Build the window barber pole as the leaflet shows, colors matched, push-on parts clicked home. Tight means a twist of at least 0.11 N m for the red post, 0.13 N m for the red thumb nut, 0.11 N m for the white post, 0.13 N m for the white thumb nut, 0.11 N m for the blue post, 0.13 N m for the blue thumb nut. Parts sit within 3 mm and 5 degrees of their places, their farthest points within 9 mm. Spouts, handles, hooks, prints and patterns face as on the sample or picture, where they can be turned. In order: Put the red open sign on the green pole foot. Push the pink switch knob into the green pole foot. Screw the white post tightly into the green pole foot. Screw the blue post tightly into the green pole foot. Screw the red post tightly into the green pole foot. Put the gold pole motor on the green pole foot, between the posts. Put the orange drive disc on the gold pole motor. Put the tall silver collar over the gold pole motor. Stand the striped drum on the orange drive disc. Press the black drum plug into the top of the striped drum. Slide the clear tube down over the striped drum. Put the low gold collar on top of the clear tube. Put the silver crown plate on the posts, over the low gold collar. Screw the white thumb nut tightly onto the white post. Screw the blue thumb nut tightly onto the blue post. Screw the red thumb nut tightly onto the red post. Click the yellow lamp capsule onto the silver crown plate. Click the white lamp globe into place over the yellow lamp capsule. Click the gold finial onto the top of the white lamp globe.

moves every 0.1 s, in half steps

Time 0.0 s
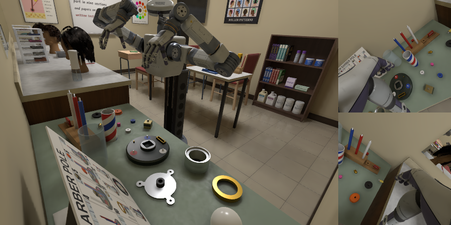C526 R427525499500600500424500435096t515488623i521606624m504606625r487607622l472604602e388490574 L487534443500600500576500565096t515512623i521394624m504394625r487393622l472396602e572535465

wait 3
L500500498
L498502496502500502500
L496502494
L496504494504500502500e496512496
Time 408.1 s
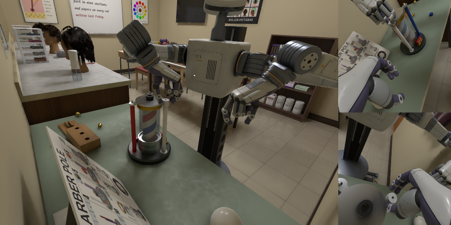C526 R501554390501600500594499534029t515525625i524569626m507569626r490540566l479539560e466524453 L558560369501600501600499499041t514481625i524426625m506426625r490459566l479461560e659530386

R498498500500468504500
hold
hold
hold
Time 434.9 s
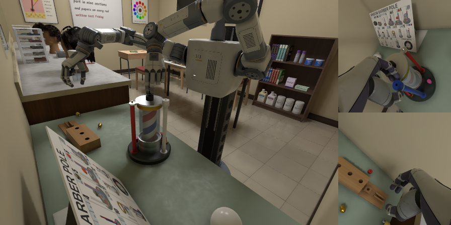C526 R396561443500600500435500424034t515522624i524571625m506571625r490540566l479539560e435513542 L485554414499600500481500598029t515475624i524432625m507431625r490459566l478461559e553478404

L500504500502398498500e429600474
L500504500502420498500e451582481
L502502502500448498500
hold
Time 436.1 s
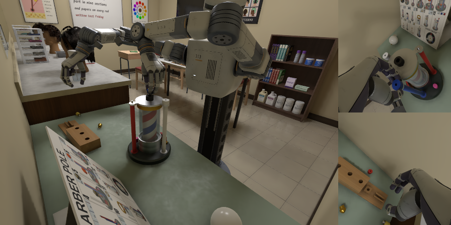C526 R396561443500600500435500424034t515522624i524571625m506571625r490540566l479539560e435513542 L484554414500600501451500587020t515473625i524438626m507437626r490459566l478461559e543495398

L500500500500572500500t500495499i499503499m500502499e538466485
L500498500500594502500t501487497i499504498m500503498r500500498l500500498e560438488
L500498502500606500500t501486496i499505498r500500497l501500497
L502500500500614500500t501488497m500504498
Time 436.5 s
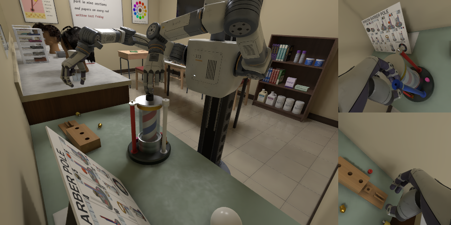C526 R396561444500600500435500424034t515522624i524571625m506571625r490540566l479539560e435513542 L484554414501600500516500599018t516470624i524438625m507437625r490459563l479461557e553488394

L500500498502618500500t500488496i499506498m499506497r500500497l501499497
L500498498502616502500t500490497m499505497r500500497
L500498500500614502500t500488496m500505498l500499498e586542428
L502498498500614502500t500486496i499507498m500505498r500500497l500500498
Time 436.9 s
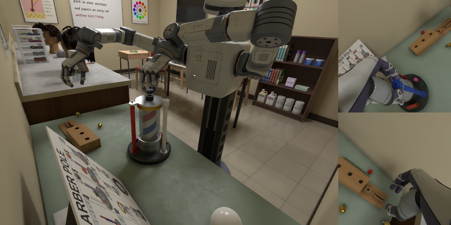C526 R396560443500600500435500424034t515522624i524571625m506571625r490540566l479539560e435513542 L485554414501600500582499557018t516470624i524438625m506437625r490459560l479460554e569494380

L502498498500612500500t500485496i499508498m500506498l500500498
L500498498502606500500r500499497l500499498e553560457
L500498498502598500500
L498498498502596502500l500499499
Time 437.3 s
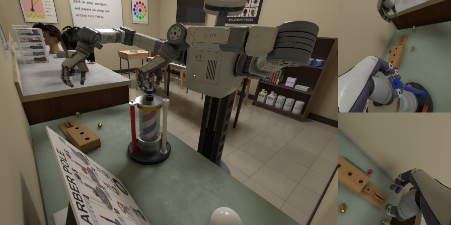C526 R396561443500600500435500424034t515522624i524571625m506571625r490540566l479539560e435513542 L485554414501600499599499487017t516469624i524438626m506437625r490458557l479459552e580505371

L498498498502596500500m500507497r499499499l500499499e487604476
L498498498502598500500e458622487
L498500498502604498500
L500500498502610498500
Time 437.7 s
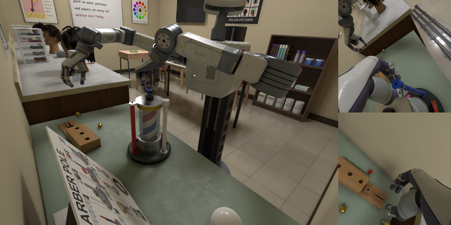C526 R396561443500600500435500424034t515522624i524571625m506571625r490540566l479539560e435513542 L485554414500600499567499426017t516469624i524438626m506437625r490458557l478458551e574525368

L500498500502614498500
L500498500502618498500e405510543
L500500500502618498500e405488551
L500498500502612498500e412470556
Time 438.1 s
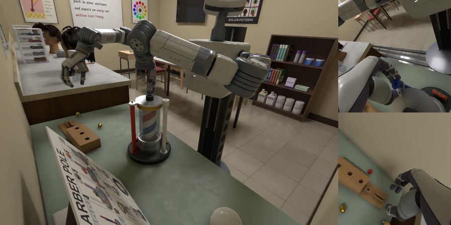C526 R396561443500600500435500424034t515522624i524571625m506571625r490540566l479539560e435513542 L485554414500600500503500400017t516469624i524438626m506437625r490458557l478458551e558529375

L500498500500590498500e431460550
L500498500500564498500e455460539
L500498500500536498500
Lt499489496i498508497m500505498r500499499
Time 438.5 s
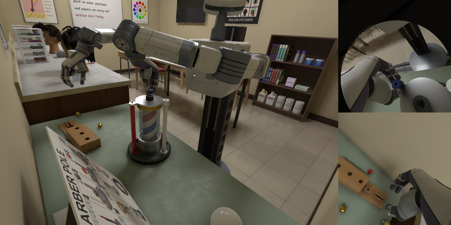C526 R396561443500600500435500424034t515522624i524571625m506571625r490540566l479539560e435513542 L484554414500600501455501411017t516469624i524438626m506437625r490458557l478458551e548522383

Lt499491498i498506498m500504499
Lt499491497
hold
hold
L500498500500488500500t500493499i499504499m500503499
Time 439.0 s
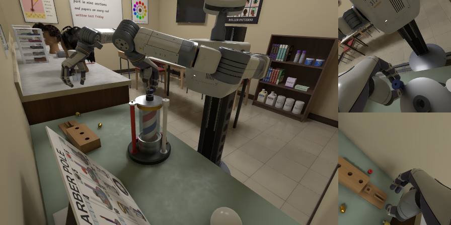C526 R396561443500600500435500424034t515522624i524571625m506571625r490540566l479539560e435513542 L485554414501600501455501410018t515470624i524438625m506437625r490457556l478458551e547522383

L500498500500472500500t500498500i500501500m500501500
L500500500500438500500t500501500i500499500m500499500e551496463
L500500500500408500500t500503500i500497500m500497500
L502500500500390500500t501504500i500495500m500495500
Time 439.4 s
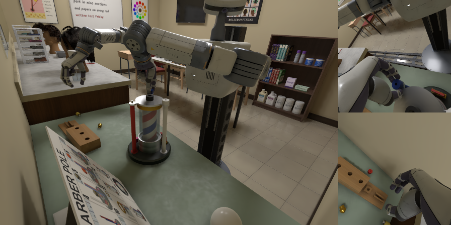C526 R396561443500600500435500424034t515522624i524571625m506571625r490540566l479539560e435513542 L484554414501600500492500400022t515472625i524436626m506435626r490457556l478458551e556522377

L502498500500386500500e597480453
L500498500500384500500t500502500r500501502l500501501
L500500500500386502500r500503503l501502503e585448478
L500502502500394502500r500502506l501503504e572430494
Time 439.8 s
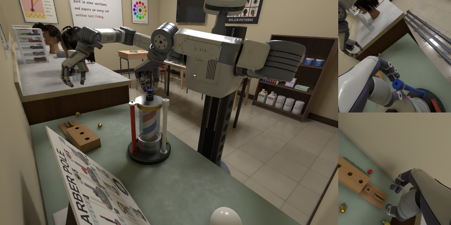C526 R396561443500600500435500424034t515522624i524571625m506571625r490540566l479539560e435513542 L485554413501600500573499431029t515475625i524432626m506431626r490459558l478460553e575515369

L500500502500400502500r500500504l501501505e556410510
L500498502500404500500r500500503
L500498500500408500500r500500502l500501503
L500500500500412500500r500500502l500500502e499414542
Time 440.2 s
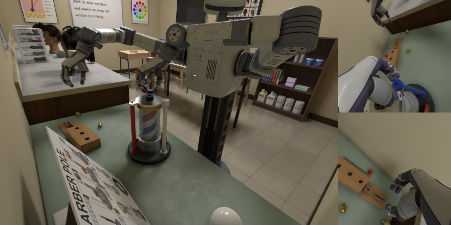C526 R396561443500600500435500424034t515522624i524571625m506571625r490540566l479539560e435513542 L485554414501600500599499483029t515475625i524432626m506431626r490459563l479461557e582498373

L500500500500410500500r500500502l500500502
L500500502500406500500r500500502
L498500502500400500500r500500502e448432567
L498500502500392500500
